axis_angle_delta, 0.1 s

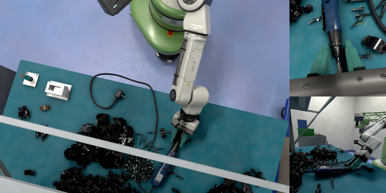R 469 723 779, 61 52 -60, 45 -85 -27, 32. Camera 549 625 1768, -6 -14 -99, -85 52 -2

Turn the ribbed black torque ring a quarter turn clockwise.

position: -0.1 0.2 0.1; rotation: -0.87 -0.48 -0.05 9.2
